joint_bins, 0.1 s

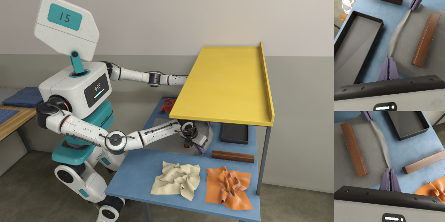R joints 67 3 -60 48 64 -70 -24, 646 24 17, 23 37 -90, 86 -50 1, 4. L joints 62 31 -46 50 74 -79 -53, 653 269 17, 22 -37 -90, -87 -50 -1, 4. Torso joints 306. Base. Camera 793 -906 841, -27 81 -52, 96 27 -9

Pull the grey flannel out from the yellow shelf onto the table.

128 128 128 128 128 128 128 0 128 128 128 128 128 128 128 12 128 128 128 128
